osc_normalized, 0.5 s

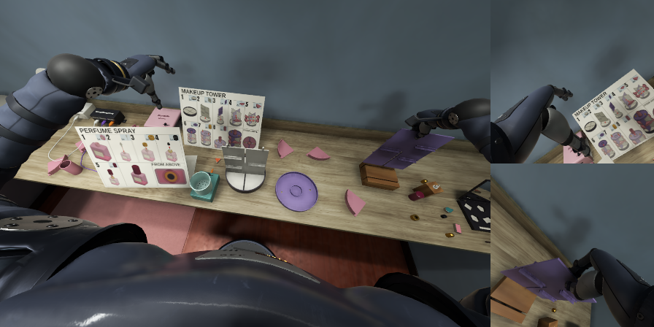R 628 -559 280, 0 -36 -93, 100 -5 2, 0, tips 15 38 124, 24 51 125, 6 53 125, -10 40 58, -21 40 53. L 529 330 442, 42 -4 -91, -90 8 -42, 96, tips 15 12 123, 24 -105 124, 6 -106 125, -10 -40 66, -21 -39 60. Base. Head 9 59. Camera 118 11 749, 51 8 -86, 16 -99 0

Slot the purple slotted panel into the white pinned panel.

[-0.002, 0.003, 0.701, -0.038, -0.029, 0.001, 0.99, 0.000, 0.000, 0.000, 0.000, 0.000, 0.000, 0.000, 0.000, 0.000, -0.006, 0.004, -0.004, 0.000, 0.000, 0.000, 0.000, 0.000, 0.000, 0.000, 0.000, 0.000, -1.00, 0.000, 0.000, 0.000, 0.000, 0.000, 0.000, 0.000, 0.000, 0.000, 0.000, 0.000, 0.000, 0.000, 0.000, 0.000, 0.000, 0.000, 0.000, 0.000, 0.000]
